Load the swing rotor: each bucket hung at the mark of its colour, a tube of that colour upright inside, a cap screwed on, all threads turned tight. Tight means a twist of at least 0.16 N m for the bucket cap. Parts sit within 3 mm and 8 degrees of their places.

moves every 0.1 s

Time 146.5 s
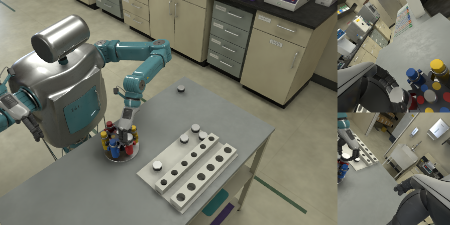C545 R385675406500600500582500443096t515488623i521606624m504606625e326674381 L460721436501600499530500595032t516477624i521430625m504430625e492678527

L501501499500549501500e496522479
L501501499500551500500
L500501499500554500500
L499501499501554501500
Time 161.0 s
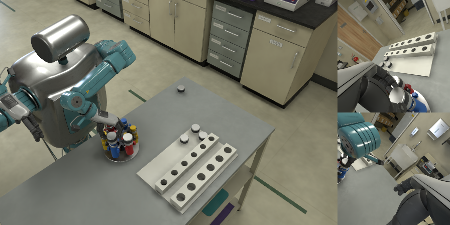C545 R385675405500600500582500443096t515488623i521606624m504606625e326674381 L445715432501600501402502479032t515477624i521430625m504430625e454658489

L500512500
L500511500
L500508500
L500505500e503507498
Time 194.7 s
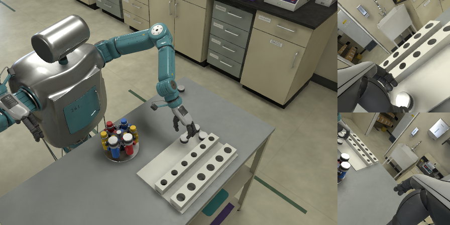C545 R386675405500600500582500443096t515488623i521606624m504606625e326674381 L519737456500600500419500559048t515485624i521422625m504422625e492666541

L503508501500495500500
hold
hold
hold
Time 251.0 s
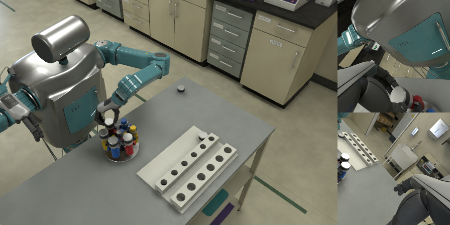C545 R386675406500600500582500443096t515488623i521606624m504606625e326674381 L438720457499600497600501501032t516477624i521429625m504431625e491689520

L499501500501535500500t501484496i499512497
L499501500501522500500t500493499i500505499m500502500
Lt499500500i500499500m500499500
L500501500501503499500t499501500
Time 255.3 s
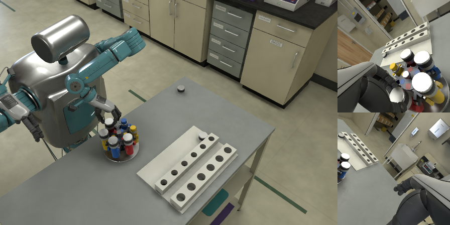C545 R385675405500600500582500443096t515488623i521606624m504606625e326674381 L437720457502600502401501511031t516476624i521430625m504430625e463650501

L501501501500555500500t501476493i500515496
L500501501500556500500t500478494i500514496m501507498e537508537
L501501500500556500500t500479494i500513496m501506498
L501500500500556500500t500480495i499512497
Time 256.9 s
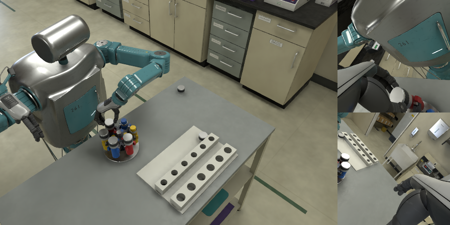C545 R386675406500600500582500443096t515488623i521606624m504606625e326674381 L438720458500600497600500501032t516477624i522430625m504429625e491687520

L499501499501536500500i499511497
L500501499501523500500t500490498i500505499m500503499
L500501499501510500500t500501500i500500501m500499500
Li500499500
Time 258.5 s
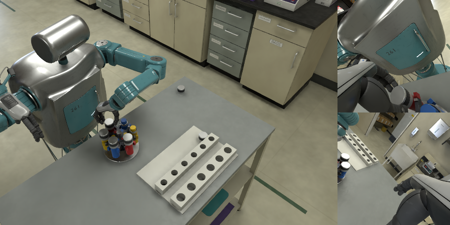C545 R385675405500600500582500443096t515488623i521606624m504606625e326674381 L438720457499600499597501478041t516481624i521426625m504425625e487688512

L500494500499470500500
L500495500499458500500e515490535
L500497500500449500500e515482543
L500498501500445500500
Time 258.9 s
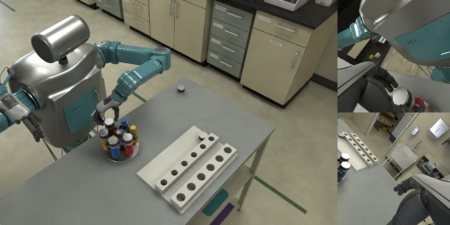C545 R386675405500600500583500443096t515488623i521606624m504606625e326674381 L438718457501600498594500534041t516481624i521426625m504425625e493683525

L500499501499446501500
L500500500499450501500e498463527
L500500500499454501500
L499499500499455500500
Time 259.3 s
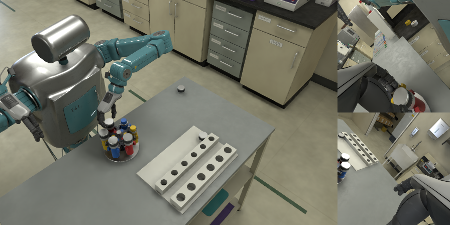C545 R386675405500600500582500443096t515488623i521606624m504606625e326674381 L438718458502600499546500589041t516481624i521426625m504425625e492669537

L499500500499456500500
L499500500500453501500e490486479
L499500500500448501500
L500501499499446500500
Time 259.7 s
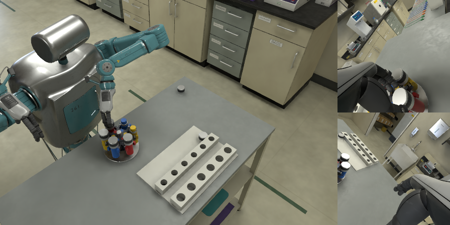C545 R386675406500600500582500443096t515488623i521606624m504606625e326674381 L438718458502600500478500598041t516481624i521426625m504425625e487660529

L500502499499449499500
L499504499500458500500t499495500i500505500m500505500
L500506500500470500500m500509500
L500506500500483500500t500495500i500505500m500504500
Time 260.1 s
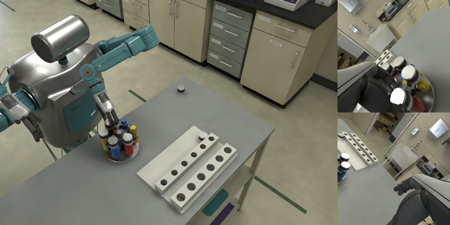C545 R385675405500600500582500443096t515488623i521606624m504606625e326674381 L437720457502600500426501567035t515479625i521429625m504429625e477653514

L500503501500493500500t501495499i500502500m500499500
L500502501501504500500t502483496i500508498m500502499
L500502500501515500500t503474493i499515496m500507498e508502511
L500501500500527500500t502472492i499518495m500510497
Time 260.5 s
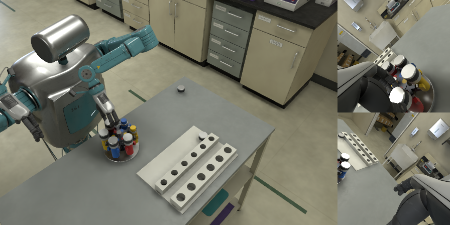C545 R385675405500600500582500443096t515488623i521606624m504606625e326674381 L437721457502600501428501570032t516476624i521429625m504429625e477653515

L500501500500538500500t502472491i499519494m500511496
L500501500500545500500m501510497
L501501500500548500500e527524540
L501501500500549500500
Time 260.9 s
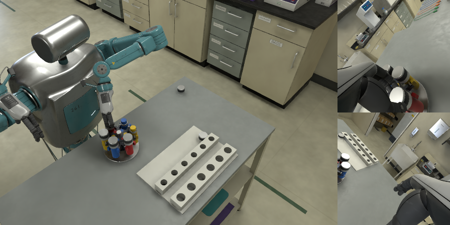C545 R386675406500600500583500444096t515488623i521606624m504606625e326674381 L437721458503600500481501598031t516476624i521430625m504430625e488661529

L501501500500548500500
L501501499500546501500
L501501499500546501500e510532504
L500501499500546500500e509541493
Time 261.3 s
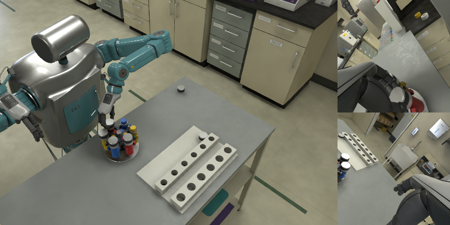C545 R385675406500600500582500443096t515488623i521606624m504606625e326674381 L438721458502600499547500588031t516476624i521430625m504430625e493672536

L500501499500545500500
L500501499500543501500
L500501499500536501500
L500501499500527501500
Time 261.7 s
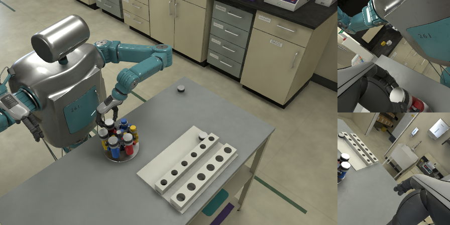C545 R386675406500600500582500443096t515488623i521606624m504606625e326674381 L438721458500600498589501546031t516477624i521430625m504430625e494685528

L500501499500515500500
hold
hold
Lt500472491i499518495
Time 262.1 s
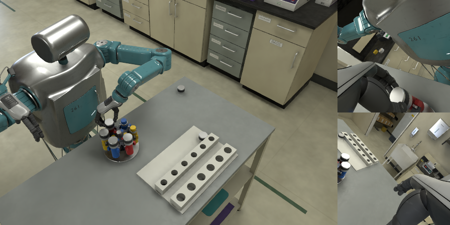C545 R385675406500600500582500443096t515488623i521606624m504606625e326674381 L438721458500600498594501534031t516477624i521431625m504430625e493687526

hold
hold
hold
hold
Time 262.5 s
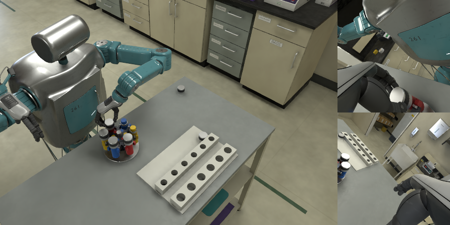C545 R385675406500600500582500443096t515488623i521606624m504606625e326674381 L438721458500600498594501535031t516477624i521430625m504430625e493687526

L500501499500512500500
L500502498500524500500e493505480
L500502498500534500500
L500502498500538500500
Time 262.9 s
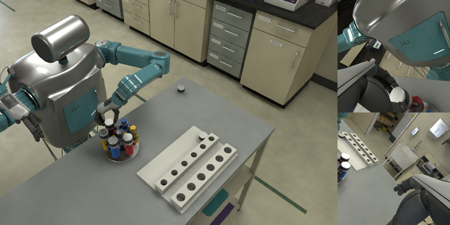C545 R386675406500600500582500443096t515488623i521606624m504606625e326674381 L438721458499600498600501506031t517477624i521430625m504430625e491688519

L499502498500538500500e484502468
L499502499500536500500t497472491
L499502499500532500500
L500502499500527500500t493472490e486494480
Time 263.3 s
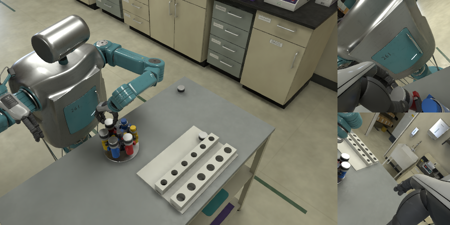C545 R385675406500600500582500443096t515488623i521606624m504606625e326674381 L437721457498600499590501456031t521476624i520430625m504432625e484689506

L500502499499522500500e490486488
L500501499499517500500t490472490i501520494e492485491
L500501499500510500500t488473491i501520494
hold
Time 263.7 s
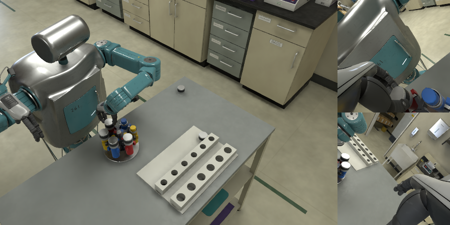C545 R385675406500600500582500443096t515488623i521606624m504606625e326674381 L437721457498600499578501438030t524475624i520429625m504432625e481684503

Lt485474491
hold
Lt493480494i500515496m501506498
Lt496493499i499505499m501503499
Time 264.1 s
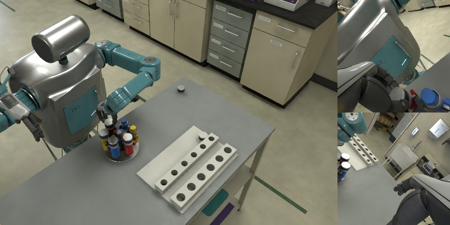C545 R386675406500600500582500443096t515488623i521606624m504606625e326674381 L438721458498600499578501437029t523475624i522430625m503431625e481684503

Lt501501500i499499500m501500500
Lt500501500i499498500m500499500
Lt499502500i499498500m500498500
Lt499502500i499498500m500498500
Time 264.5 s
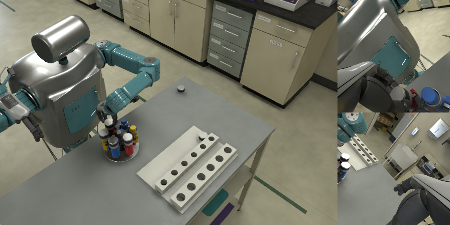C545 R385675405500600500582500443096t515488623i521606624m504606625e326674381 L437721457498600499577501436034t525478624i521427625m504430625e481684502

Lt499504500i500496500m500496500
Li500496500m500497500
Li500498500
Lt496501500i500501500m500499500
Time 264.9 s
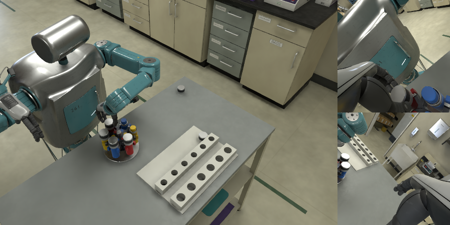C545 R385675405500600500582500443096t515488623i521606624m504606625e326674381 L437721457498600499577501436041t524481624i521423625m504426625e481684502

L500498500t493501500
L500490500500494500500t493501500m500499500
L503483500500486500500t495503500i500498500m501496500
L516483501500474500500e515489524
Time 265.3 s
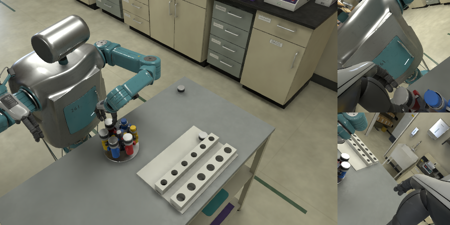C545 R385675405500600500582500443096t515488623i521606624m504606625e326674381 L438717457498600499583501444043t517482624i521424625m504424625e482683504

L529488501500463500500e522491537
L538495501500456500500e525497547
L541500501500452500500e523499550
L541503501500451500500e519499552
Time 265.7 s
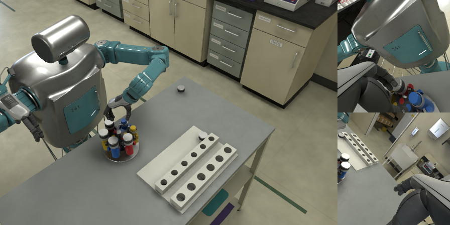C545 R386675405500600500583500443096t515488623i521606624m504606625e326674381 L452714457500600499600500502047t516484624i521422625m504422625e491680522

L541505501500451500500e514498551
L541506501500452500500e509496547
L541507501500452500500
L541508501500451500500
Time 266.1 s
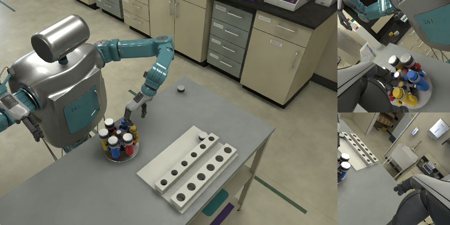C545 R385675405500600500582500443096t515488623i521606624m504606625e326674381 L470717458501600499574500568047t516484624i521422625m504422625e495679542

L540508502500451500500
L540509501499451500500e497486528
L540509501499451500500
L540509501500451500500
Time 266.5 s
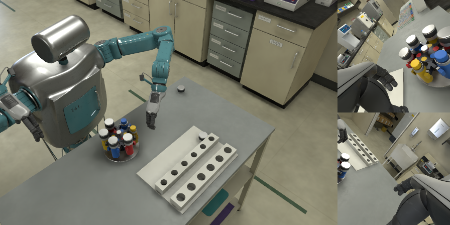C545 R385675405500600500583500443096t515488623i521606624m504606625e326674381 L487721459501600499510501599047t516484624i521422625m504422625e495674554

L540510501500451500500
L540510500500451499500
L540511500500451499500e499491483
L541511500500450499500e499492476
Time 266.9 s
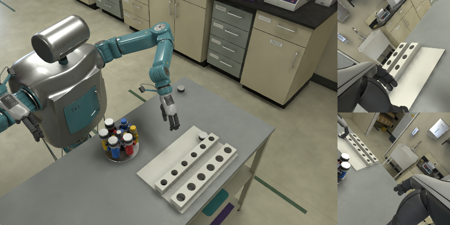C545 R386675405500600500582500443096t515488623i521606624m504606625e326674381 L504725459500600500442500581047t516484624i521422625m504422625e494670552

L541512500500450500500e498495469
L541513500501450500500e497498463
L540513501501450499500
L539513501501450499500
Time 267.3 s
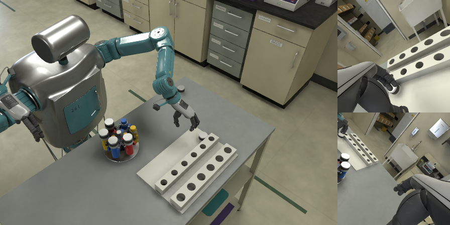C545 R386675405500600500582500443096t515488623i521606624m504606625e326674381 L522730459500600499402500522047t516484624i521422625m504422625e493670538

L538514501501451499500
L534514500501455499500
L530514500501459499500
L523513500501466500500
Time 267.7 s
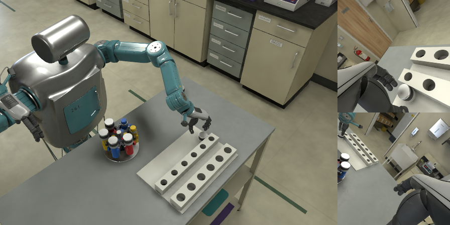C545 R386675405500600500582500443096t515488623i521606624m504606625e326674381 L537736460500600500410500457047t516484624i521422625m504422625e489678518

L516513500500474500500
L508509500500485500500
L502504500501494499500
hold
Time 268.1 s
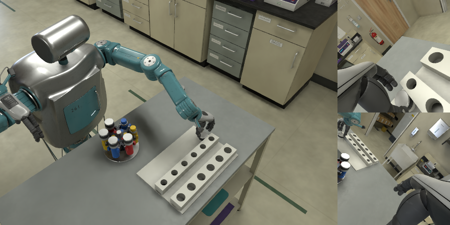C545 R386675405500600500582500443096t515488623i521606624m504606625e326674381 L542739460500600500423500436047t516484624i521422625m504422625e484685506

hold
hold
hold
L499508501500500501500
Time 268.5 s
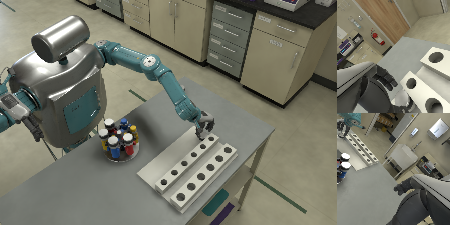C545 R385675405500600500582500443096t515488623i521606624m504606625e326674381 L542739460501600500423501436047t516484624i521422625m504422625e484685506

L499515502t499497500i500503500m500502500
L499515502t499495500i500505500m500508500e501503501
L499510501i500505500m500510500
L499505499t500496500i500505500m500504500
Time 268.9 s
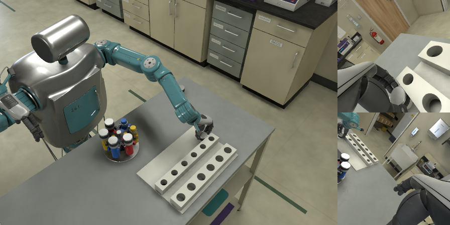C545 R385675405500600500582500443096t515488623i521606624m504606625e326674381 L541745461500600500424500436037t515480624i521427625m505430625e484686507

Lt500497500i500505500m500504500
L500501500t500496500i500503500m500501500
Lt501486498i500509498m500505499
Lt502475493i500516495m500508497
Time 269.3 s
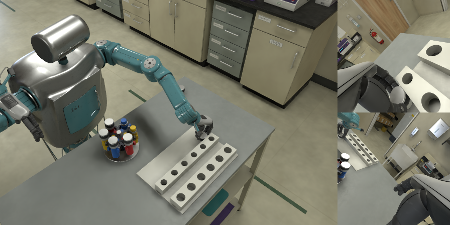C545 R385675405500600500582500443096t515488623i521606624m504606625e326674381 L541745461500600500423500436033t515478624i521429625m504431625e484687507

Lt502473492i500517495m500509497
L500500500t502475493m500509497
L501497500t502482496i499513497m500507498
L500487500500499500500t502483496i499512497
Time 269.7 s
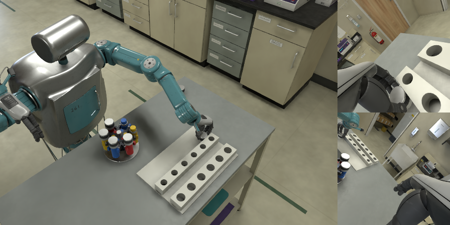C545 R386675405500600500582500443096t515488623i521606624m504606625e326674381 L541744461500600500424500435032t515478624i522430625m504432625e484687506

L500474500500497500500t502484497i499511498m500506499
L500462500500495500500t501485497i499510498
L497457500500493500500t501486497m501505499
L481465498500492500500t501487497i499509498
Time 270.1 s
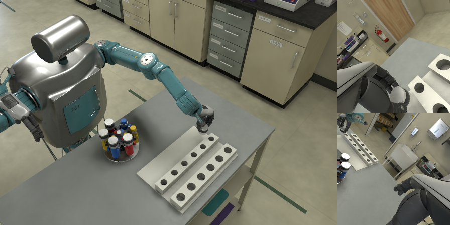C545 R386675405500600500582500443096t515488623i521606624m504606625e326674381 L540728461500600500429500429032t515478624i521430625m504432625e481681504

L464477496500492500500t501488497i499508498m500504498
L454484495500492500500e502479509
L450487495500491500500t501486497i499509498
L449488495500491501500t502481495i499512497m501506498e496483500
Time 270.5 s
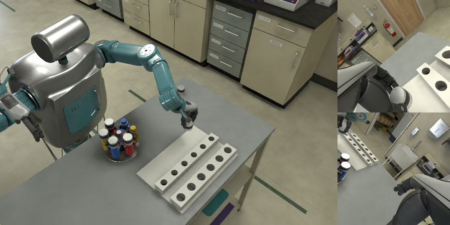C545 R385675405500600500582500443096t515488623i521606624m504606625e326674381 L521722458501600499438500421032t515478624i521430625m504432625e482673507

L449488494500491501500t502478494i499514496m501507498e489477495
Re499499501 L449488494501491501500t502478494e483474492
L448488495501491501500e481475490
L448490495500490501500e482480490
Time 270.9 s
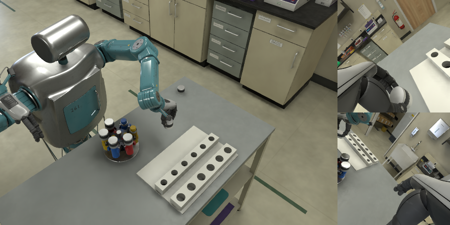C545 R385675405500600500582500443096t515488623i521606624m504606625e326674381 L499716456500600500449500414032t515478624i521430625m504432625e476663505

L449490495500490501500
L448491495500491501500e484489489
L448491494500491501500e480487488
L451493494501491501500e478488488
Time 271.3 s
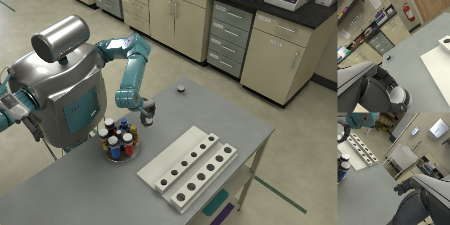C545 R386675405500600500582500443096t515488623i521606624m504606625e326674381 L477712453500600499461500408032t515478624i521430625m504432625e468656501

L455496495501492501500e480491490
L464500496500494501500t501479495e485495491
L475503497500495501500e486494494
L487503499e490495496
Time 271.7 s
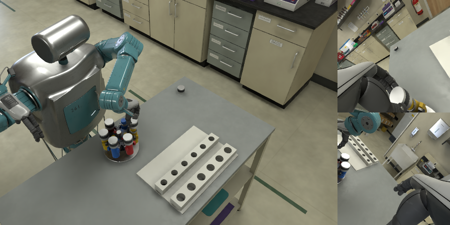C545 R386675405500600500582500443096t515488623i521606624m504606625e326674381 L464712452500600500469500405032t515478624i521430625m504432625e461653497

L496501500500499500500
Lt501480495i500513497
hold
L500500500t501481495i499512497m500506498
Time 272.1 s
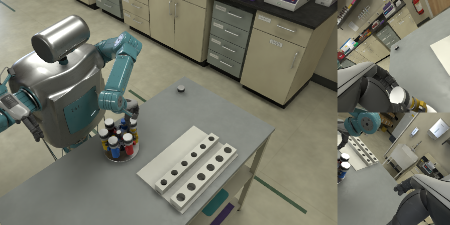C545 R386675405500600500582500443096t515488623i521606624m504606625e326674381 L464713452500600500469500405032t515478624i521430625m504432625e460652497

L500503500
L501506500501500501500t502482496i499512497
L501509500t502481495
L500511500
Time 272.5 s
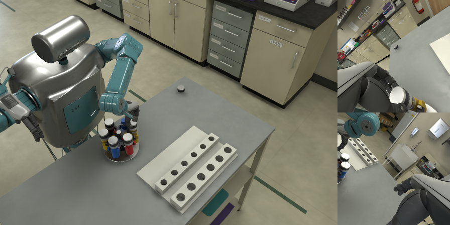C545 R386675405500600500582500443096t515488623i521606624m504606625e326674381 L464716452499600501469500405032t515478624i521430625m504432625e460654496

L500511500
L500510500e497500497
L500509500
L500506500
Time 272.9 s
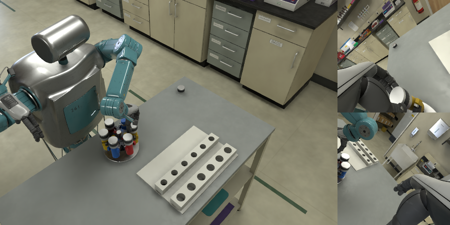C545 R385675405500600500582500443096t515488623i521606624m504606625e326674381 L464720452499600501469500405032t515478624i521430625m504432625e460655495

hold
hold
hold
L500501500500511500500e505501503
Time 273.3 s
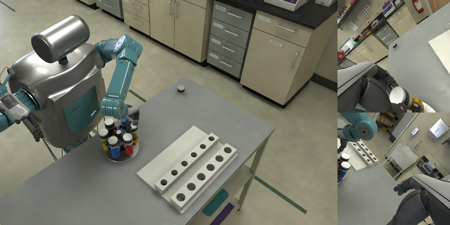C545 R385675405500600500582500443096t515488623i521606624m504606625e326674381 L464720452499600501468500405032t515478624i521430625m504432625e460655495

L500501500500524500500e512504506
L500501501500536500500e522511510
L500501500500545500500e528517513
L500501500500550500500t501480495i499513497m501507498
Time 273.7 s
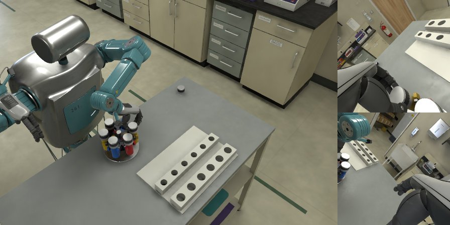C545 R386675405500600500582500443096t515488623i521606624m504606625e326674381 L464720452499600501422500437032t516478624i521430625m504432625e468659500

L500500499499552500500t500479495i499514497e511482525
L500500500500554500500
L500501500500554500500e518489534
L501501500500553500500t500481495i500514496
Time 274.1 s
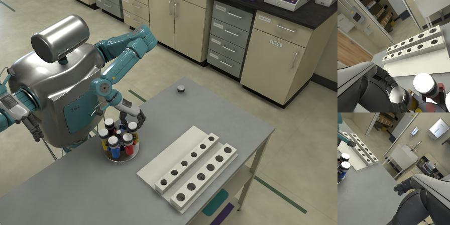C545 R385675405500600500582500443096t515488623i521606624m504606625e326674381 L464720452501600501401501511032t515477624i521430626m504432625e475653512

L500501500500553500500e526504541
L500501500500553500500t501482496i500512497m501506498
L500501500500554501500e525515545
L500501500500554501500i499512497
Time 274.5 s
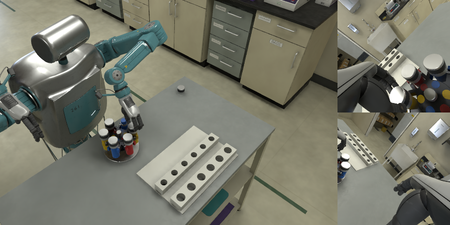C545 R386675405500600500583500444096t515488623i521606624m504606625e326674381 L464720452501600500438501578032t515478624i521430625m505432625e485657530

L500501500500553501500
L500501500500549501500
L501501500500546501500e511522521
L501501500499544500500
